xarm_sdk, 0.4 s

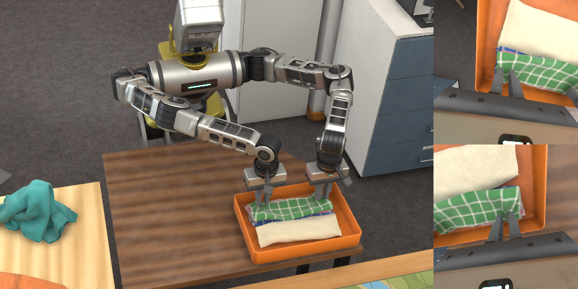R 517 81 855, -1 0 -100, -4 -100 0, 13. L 541 256 855, -1 0 -100, -5 -100 0, 13. Base. Camera 1632 -407 2164, -71 22 -67, 28 96 2
right.set_servo_cartesian([516.6, 80.7, 854.7, -179.8, 0.7, -2.4])
right.set_gripper_position(101)
left.set_servo_cartesian([540.8, 255.9, 854.6, -179.8, 0.5, -2.7])
left.set_gripper_position(98)
base.move(0.0, 0.0, 0.0)

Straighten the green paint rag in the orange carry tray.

right.set_servo_cartesian([516.2, 81.4, 844.6, -179.7, 0.6, -2.4])
left.set_servo_cartesian([540.8, 255.7, 843.4, -179.8, 0.5, -2.7])
left.set_gripper_position(75)
base.move(-0.1, 0.0, 0.0)
